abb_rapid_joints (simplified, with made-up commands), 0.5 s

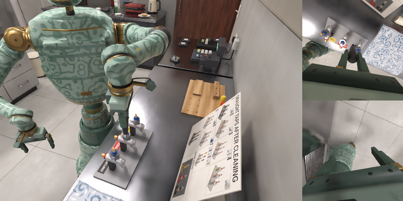R joints 18 46 -45 116 77 -109 84, 327 -250 822, 0 0 -100, 0 -100 0, 110. L joints 107 24 -95 67 141 -117 154, 565 167 1153, -2 1 -100, 95 -32 -2, 26. Torso joints 392. Base. Camera 987 142 1561, -76 20 -61, 24 97 2
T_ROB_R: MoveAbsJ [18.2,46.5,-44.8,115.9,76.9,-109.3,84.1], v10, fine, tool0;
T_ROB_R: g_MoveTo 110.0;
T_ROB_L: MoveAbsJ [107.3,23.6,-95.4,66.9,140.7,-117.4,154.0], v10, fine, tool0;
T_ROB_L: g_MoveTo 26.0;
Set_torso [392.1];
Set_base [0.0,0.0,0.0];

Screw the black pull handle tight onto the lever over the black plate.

T_ROB_R: MoveAbsJ [18.2,46.5,-44.8,115.9,76.9,-109.2,84.0], v10, fine, tool0;
T_ROB_L: MoveAbsJ [105.1,13.0,-95.0,54.3,138.6,-115.7,152.0], v150, fine, tool0;
T_ROB_L: g_MoveTo 16.1;
